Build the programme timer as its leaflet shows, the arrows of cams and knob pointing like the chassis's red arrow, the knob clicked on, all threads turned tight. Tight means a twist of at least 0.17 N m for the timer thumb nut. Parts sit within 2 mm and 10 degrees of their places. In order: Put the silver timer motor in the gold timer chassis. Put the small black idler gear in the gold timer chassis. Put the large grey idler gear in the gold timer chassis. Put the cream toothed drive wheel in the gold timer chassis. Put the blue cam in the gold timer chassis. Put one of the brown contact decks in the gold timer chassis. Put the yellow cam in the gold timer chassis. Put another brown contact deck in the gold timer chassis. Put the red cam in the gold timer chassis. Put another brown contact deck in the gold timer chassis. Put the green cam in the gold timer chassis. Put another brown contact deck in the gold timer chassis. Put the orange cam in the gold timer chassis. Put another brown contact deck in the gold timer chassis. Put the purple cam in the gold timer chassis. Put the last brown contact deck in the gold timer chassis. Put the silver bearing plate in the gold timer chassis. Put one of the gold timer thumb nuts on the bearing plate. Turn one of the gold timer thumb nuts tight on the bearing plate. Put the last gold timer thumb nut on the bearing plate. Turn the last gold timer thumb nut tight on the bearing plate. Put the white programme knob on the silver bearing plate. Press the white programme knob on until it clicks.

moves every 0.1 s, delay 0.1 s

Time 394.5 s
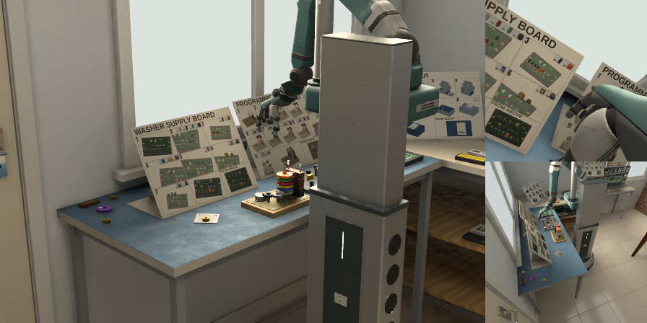C518 R514660828485598490444500583053t515501625i515593625m507544574e561524799

B429500500
B431500500
B434500500
B439500500
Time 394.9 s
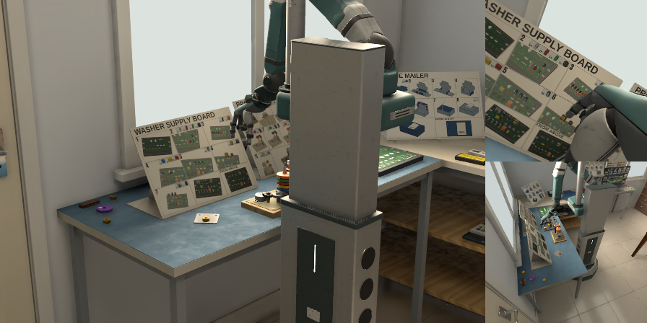C518 R493660807485598490444500583053t515501625i515593625m507544574e538524778

B443500501
B448500501
B454500500
B460500500
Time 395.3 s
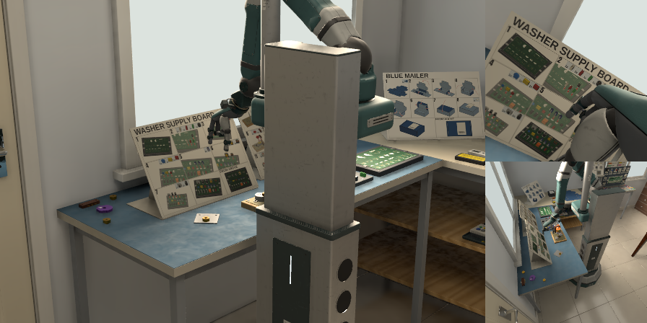C518 R475660791486598490444500583053t515501625i515593625m507544574e521524761

B466500500
B473500500
B480500500
B488500500
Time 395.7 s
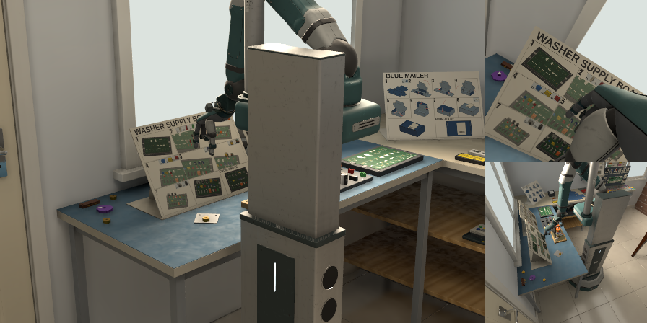C518 R466660781486598490444500583053t515501625i515593625m507544574e510524750

B495500501
B499500510
B501500527
B501500546
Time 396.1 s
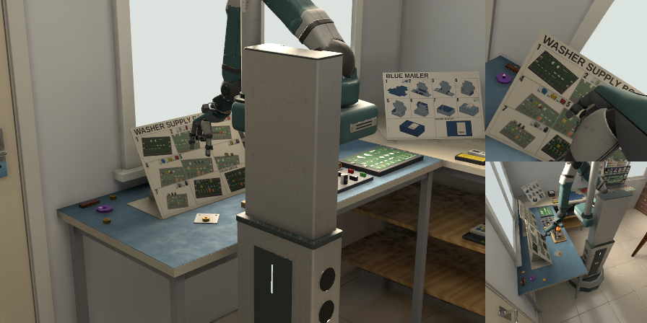C518 R463660779486598490443500582053t515501625i515593625m507544574e507524748

R499500498 B500500558
B499500562
B500500558
B500500547
